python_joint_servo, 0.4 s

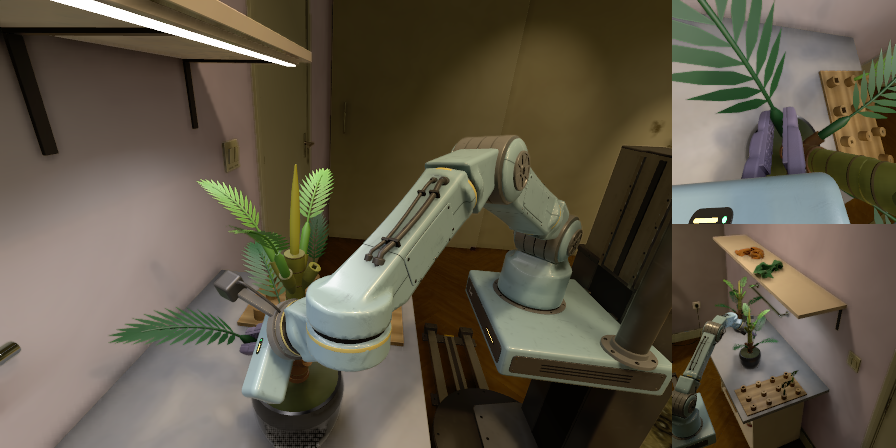R joints -45 56 11 61 -93 83 -135, 628 434 993, 72 -38 -58, -4 -86 51, 11. Torso joints 500. Base. Camera 470 763 1313, 13 -91 -38, -99 -15 3
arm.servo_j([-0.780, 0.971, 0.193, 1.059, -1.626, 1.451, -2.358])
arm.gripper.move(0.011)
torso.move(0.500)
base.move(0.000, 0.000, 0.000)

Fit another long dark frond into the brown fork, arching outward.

arm.servo_j([-0.778, 0.958, 0.194, 1.111, -1.632, 1.433, -2.311])
arm.gripper.move(0.000)
